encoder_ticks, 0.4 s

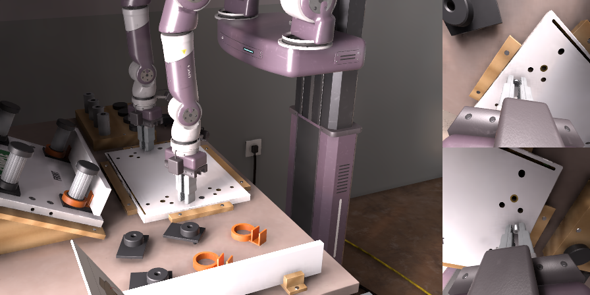R joints -7 58 36 90 3 -3 -25, 366 -154 36, -1 0 -100, 47 -88 0, 13. L joints -2 60 35 90 3 -5 27, 367 179 31, 0 0 -100, 46 -89 0, 13. Torso joints 871. Base. Camera 772 1274 671, -38 -83 -40, -91 41 1
1973,2713,2453,3068,2081,2010,1768,13,2025,2728,2444,3072,2080,1993,2351,13,871,0,0,2048

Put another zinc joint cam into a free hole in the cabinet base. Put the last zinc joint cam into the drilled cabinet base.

1969,2721,2449,3058,2085,2014,1767,0,2025,2727,2445,3073,2080,1992,2351,0,871,0,0,2048
